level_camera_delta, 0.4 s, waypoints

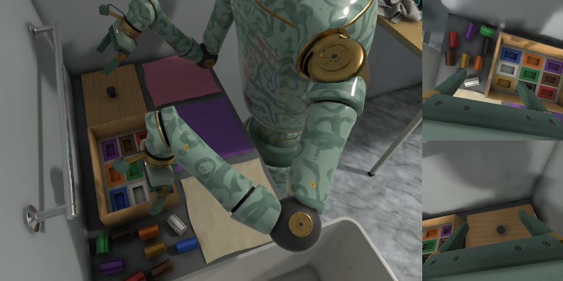R -344 605 762, -71 65 -27, -35 -1 94, 110. L -153 640 328, -31 94 -12, -35 0 94, 110. Base. Camera 782, 0 81 59, 100 1 0

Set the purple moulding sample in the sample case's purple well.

R500500500 L499501498500500500488 B500500500
